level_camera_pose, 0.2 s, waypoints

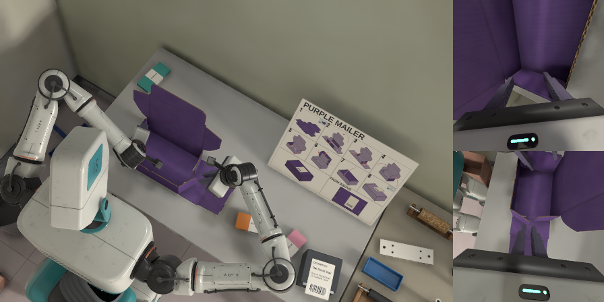R 78 1584 621, -39 88 27, 51 -4 86, 14. L -148 1627 782, -1 79 61, -34 57 -75, 81. Base. Camera 1686, 9 91 42, 100 -9 0
R520896405461588527551496586014 L463907445499579561466557425081 B500500500

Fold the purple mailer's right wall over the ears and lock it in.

R517901405451582531550498586014 L462913445498585553465549420080
